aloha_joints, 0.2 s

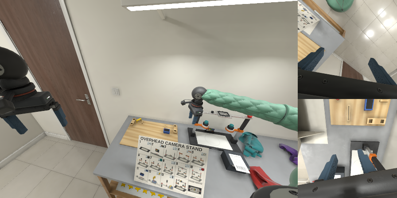R joints 48 82 -50 124 85 -92 145, 576 -484 312, 0 0 -100, 97 -26 0, 50. L joints 107 64 -82 136 -68 100 -106, 500 252 538, 0 0 -100, 0 100 0, 110. Torso joints 862. Base. Camera 147 -29 797, 83 -25 -50, -29 -96 0
[1.867, 1.123, -1.434, 2.374, -1.190, 1.753, -1.847, 1.00, 0.837, 1.432, -0.865, 2.167, 1.475, -1.605, 2.533, 0.46, 0.862, 0.000, 0.000, 0.000]

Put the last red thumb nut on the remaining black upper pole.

[1.868, 1.123, -1.433, 2.375, -1.189, 1.753, -1.846, 1.00, 0.850, 1.330, -0.874, 2.190, 1.425, -1.652, 2.573, 0.46, 0.862, 0.000, 0.000, 0.000]
